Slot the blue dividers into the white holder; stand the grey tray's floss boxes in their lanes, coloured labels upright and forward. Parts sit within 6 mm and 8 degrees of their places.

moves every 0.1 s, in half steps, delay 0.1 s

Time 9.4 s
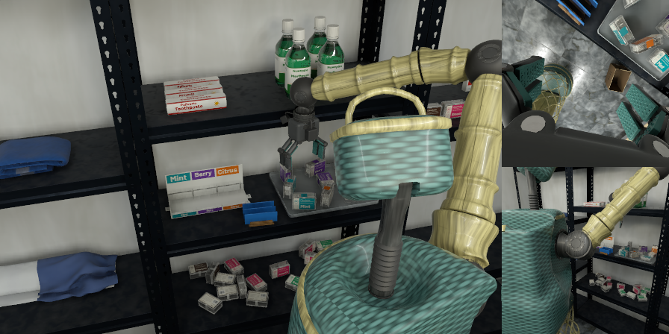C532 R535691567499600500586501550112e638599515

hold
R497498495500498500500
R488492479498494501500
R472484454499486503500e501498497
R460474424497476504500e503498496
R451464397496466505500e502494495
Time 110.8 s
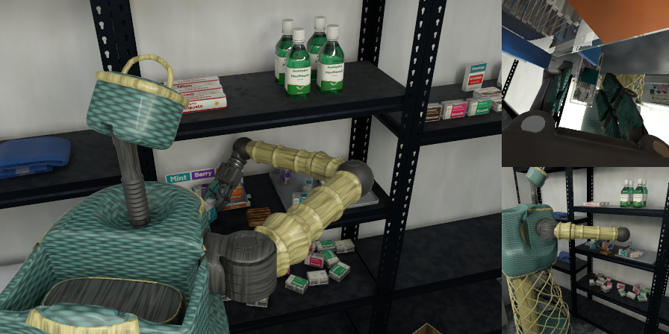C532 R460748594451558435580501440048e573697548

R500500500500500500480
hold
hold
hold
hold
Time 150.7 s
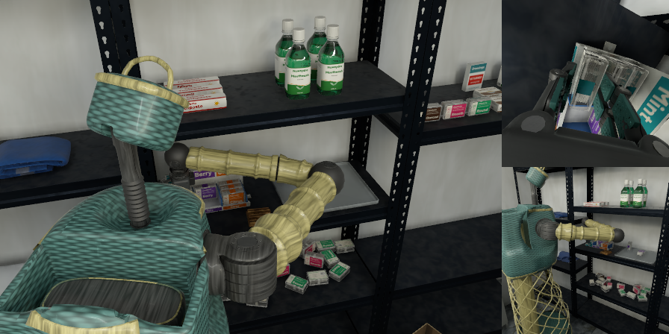C532 R432747597493596528478471593038e553704559

R497488506
R496480514
R496474514e490488506
R502470512500502500500e501488502
R518466511503508501500e511486496
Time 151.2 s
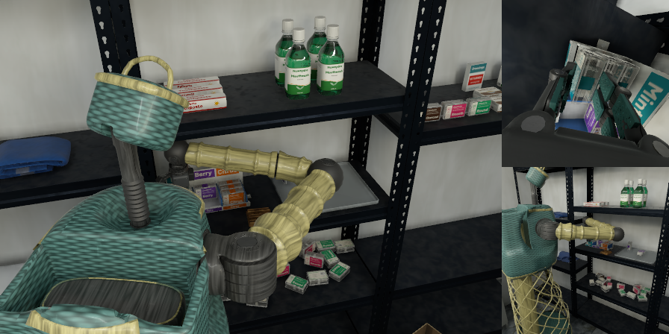C532 R431743600493596527478472593038e552702560

R540468514506518503500e531486485
R566474523512528505500e555492471
R586482530515534510500e570498458
R597490533517540514500e581506448
R602494534520540516503e579518440
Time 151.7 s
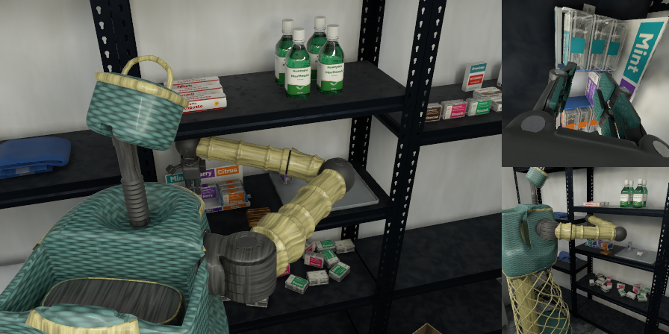C532 R445736605494593536498464593038e563699554

R603496536521540518500e582524433
R602498534519538521503e579526428
R601500537519536526500e578528422
R601500537518534529503e576526416
R600502535518532531500e568526416
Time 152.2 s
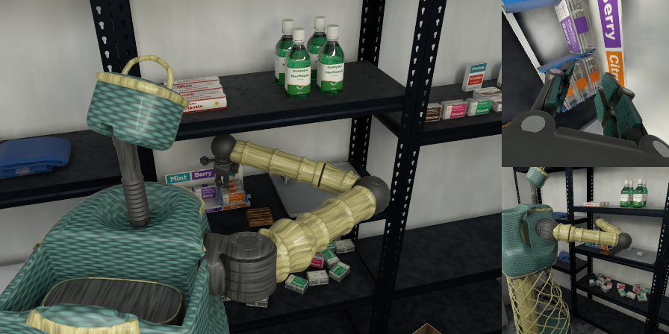C532 R474735615494584555540452578044e585705535

R601502537517532534500e564524414
R601504537515530535500e558526412
R599502538514528538500e550522414
R598504536512526542500e546520414
R599504538510526542500e540516420
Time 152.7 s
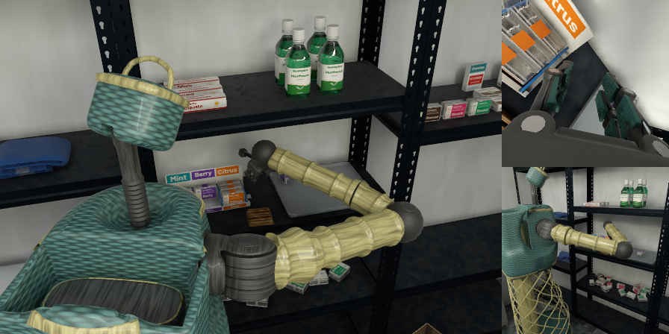C532 R502735625487571569575462554047e602712511

R597504537508524543500e533512429
R587502536506520540500e527510439
R572502530503516535500e518508455
R551500522503512526500
R531500515503508517500
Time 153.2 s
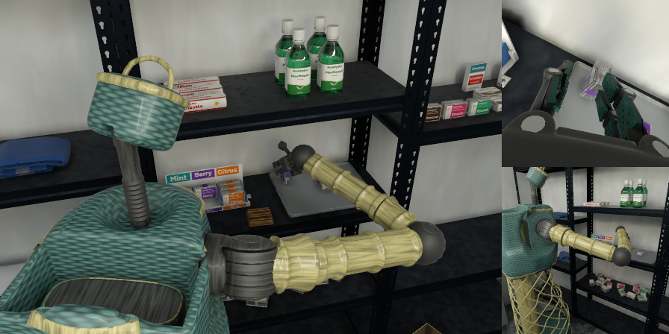C532 R528736635476559577593492535047e610715494

R517500506500504509500
R505500502
hold
hold
hold
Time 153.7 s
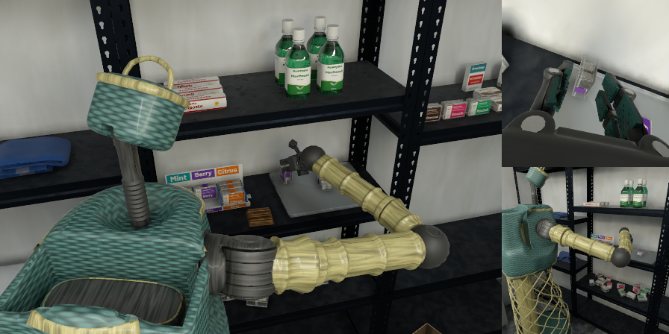C532 R533736637474557578595500531047e611715491

hold
hold
R496500500
hold
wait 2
R500508504
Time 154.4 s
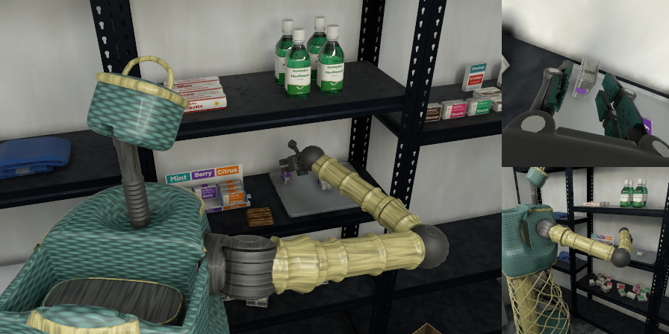C532 R532736637474557578595500531047e611715491

R500518509
R499530514
R496536518
R495532516
R494524510e492518507
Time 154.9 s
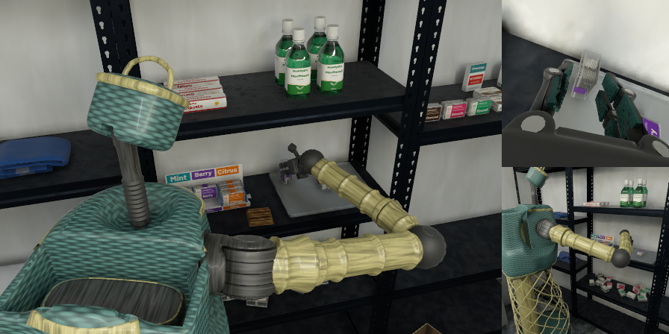C532 R532743640474557578595500531047e610717493

R496512505
hold
hold
R500498500500500500481
hold
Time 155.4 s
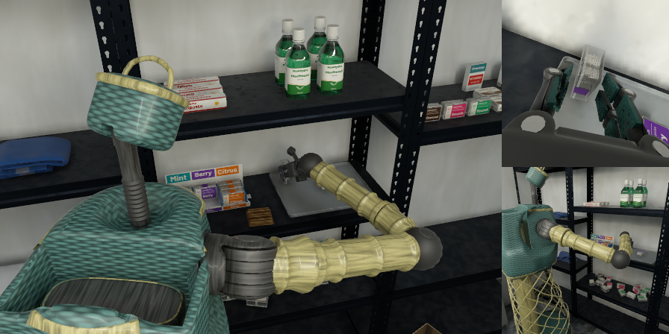C532 R532746642474557578595500531047e609720494

hold
R497500499
hold
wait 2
R498490501
R496480500500498500500
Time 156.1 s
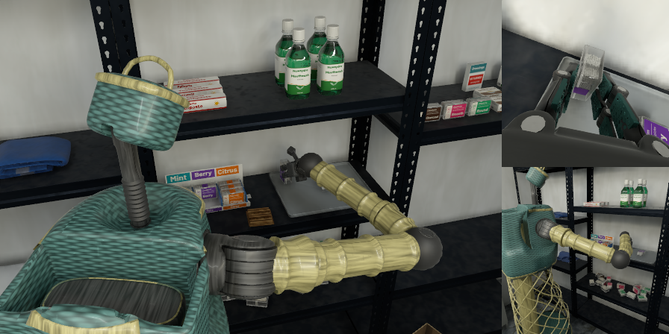C532 R532746642474557578595500531032e609720494

R486470503506486499500
R474468508511472499500
R467474511502464499500e495492516
R463484512488460500500e484498537
R456488511477462497500e473494559
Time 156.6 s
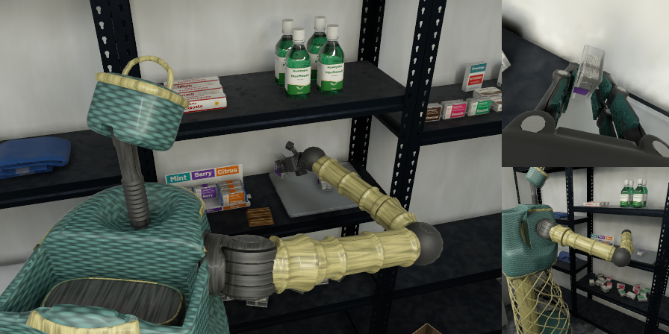C532 R527739643461555574588498548032e609717497

R448488509464466493500e461484582
R445490504457472485500e451472596
R445490501454480475500e443458603
R451494498455490465500e440448601
R454498496459494459500e433448597
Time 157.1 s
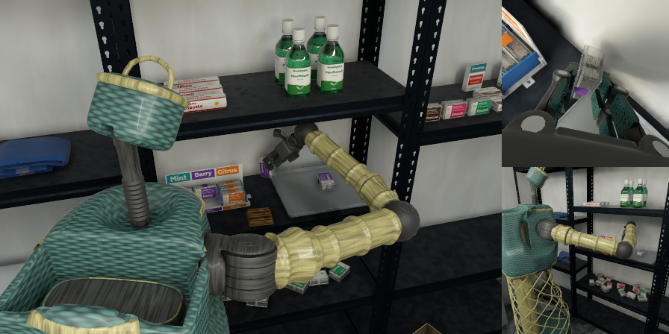C532 R514737645450578538571511570032e598711519

R457500492463498454500e428446593
R460502490468500451500e428446584
R468502493474500455500e431448573
R474504494477502460500e434462562
R481504495485502469500
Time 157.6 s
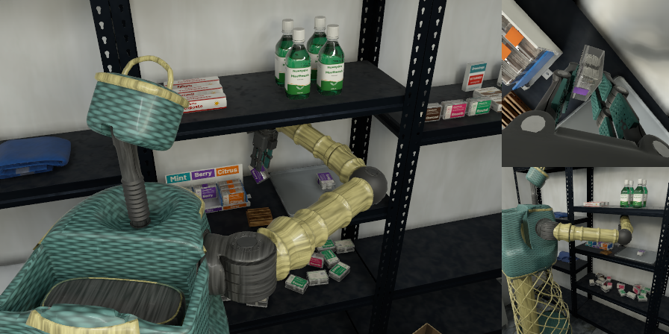C532 R503738643485599507572506569032e579697542

R489504497491500480500
R495502496496500489500
hold
hold
hold
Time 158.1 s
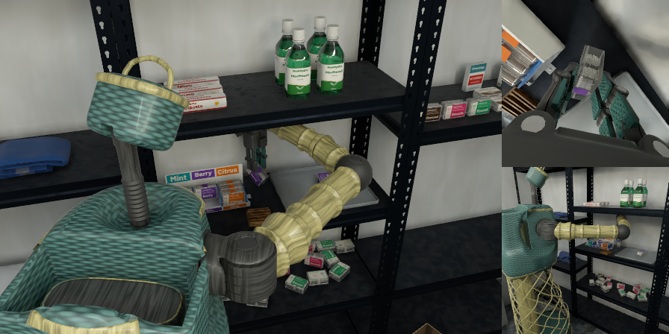C532 R500739642502600498573500569032e571693549

hold
hold
hold
R500500500
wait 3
R498504501
R498510501497500499500
R497516502
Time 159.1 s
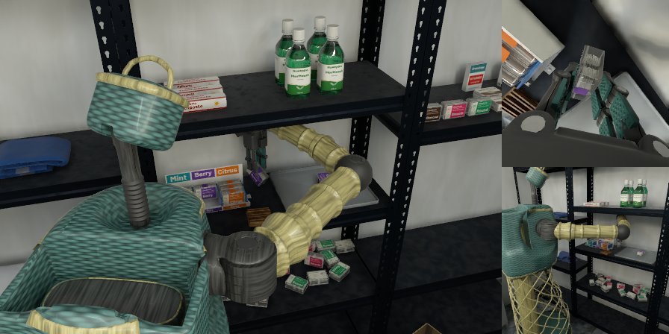C532 R500739643502600498573500569032e571693549

R493518504
R488516511
R480516518503500501500e484516509
R478526522505500504500
R480532521
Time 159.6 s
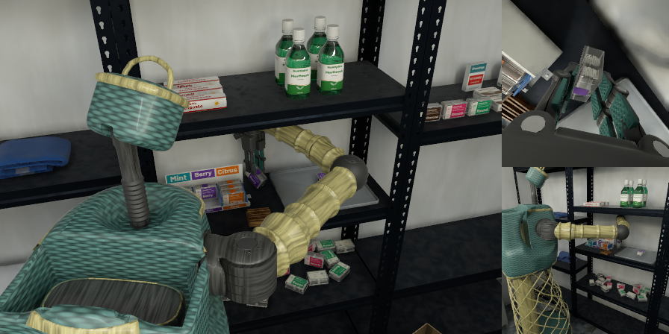C532 R498743645503600497573500568032e568695551

R487530514502500503500
R492524509504500503500
R495518503
hold
hold
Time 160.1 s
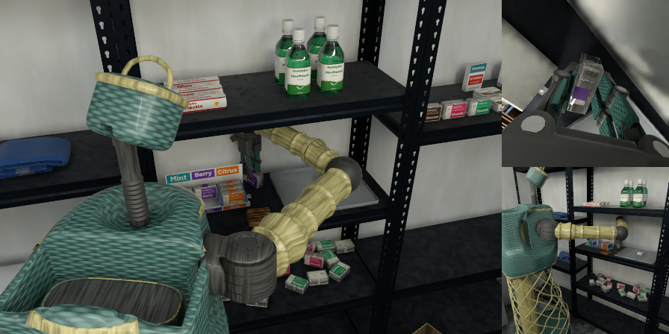C532 R494748649501600499573500569032e565697553

hold
R502498499
R502486499501500502500
R501468497507492508500e518500487
R500456496517482514500
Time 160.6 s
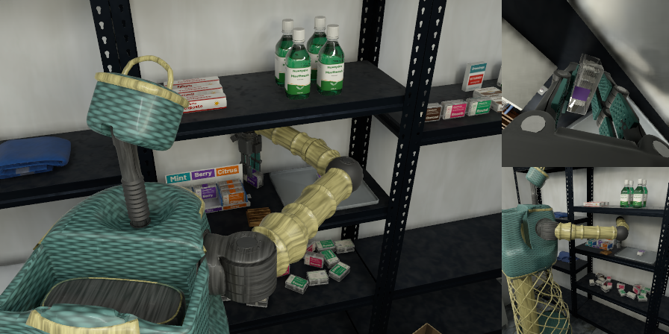C532 R494747649500600500573500569032e566696553

R502450492529472518500
R503446489540464521500e574506440
R500446484549460518500e578516431
R495446480554458511500e574516428
R486448471559458499500e566512430
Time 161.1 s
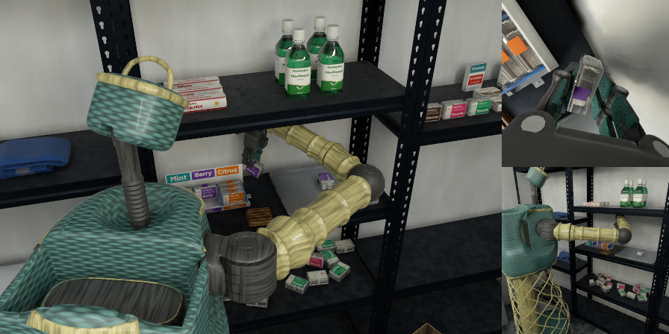C532 R495733646482594527552485584032e582698540

R477452463563460490500e556510436
R466454455562468479500e541500451
R454460448558474469500e525496470
R440470442547480462500e502492499
R428484437531486462500e480492525
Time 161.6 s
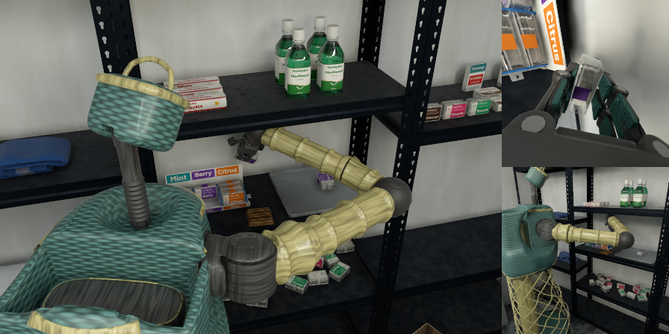C532 R487720636478570568516433573032e595699525

R420502439513492465500e459492549
R418518443497496470500e442488565
R418534445482496476500
R420542448469496481500
R429546455457496485500e425484567
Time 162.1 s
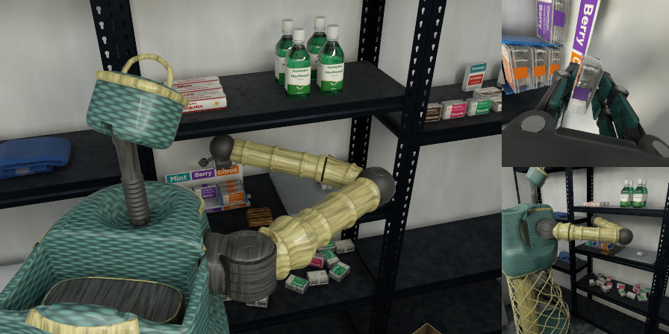C532 R466722619492568573488427567032e584696538

R440546463453498490500e431496557
R457540472457498492500e446502542
R470528480463498496500e459500530
R483518486476498498500e471502518
R491510492486500499500
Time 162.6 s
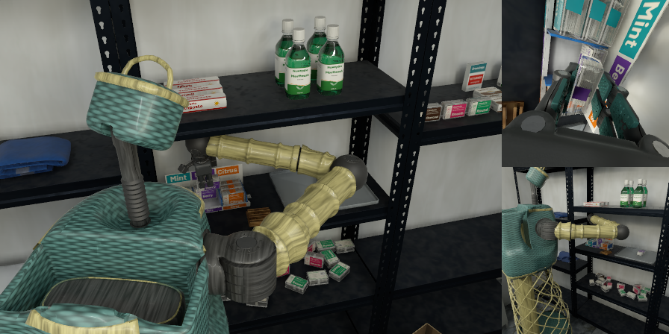C532 R452733610498591542480458589032e568694552

R495504496493500499500
R497502499
hold
hold
R499504498498500501500
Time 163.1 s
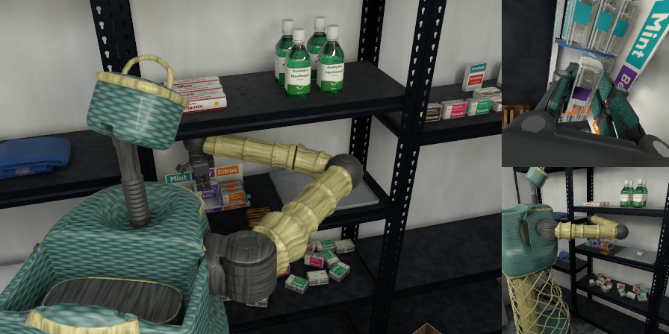C532 R450735609498593536479464591032e565694553

R499510498496502500500
R498516501
R497522502497500499500
R498526501497500499500e498516501
R499526503497500499500e494522501
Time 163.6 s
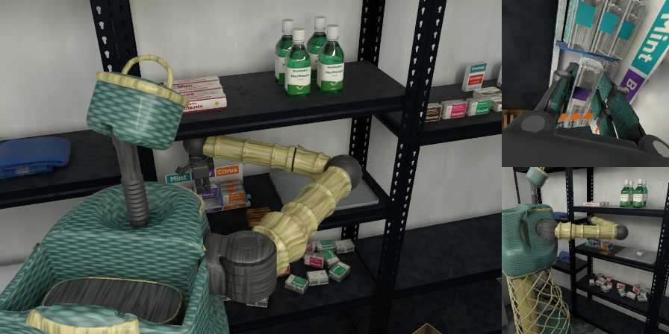C532 R450739609499594533480467592032e565695553

R500524504497500499500
R498520505
R497520504
R497516504
R499514503
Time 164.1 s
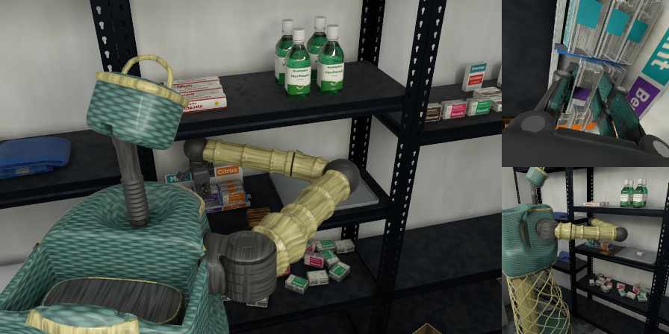C532 R450745610499595532480469593032e564699554

R500512500
R500506500
hold
hold
R500504500498500501510
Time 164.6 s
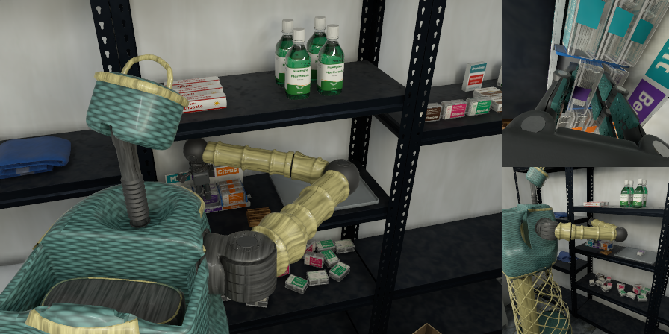C532 R450747610499595532479468593032e564700554

R500504500498500501506
hold
hold
R500496500
R498488501e498504501
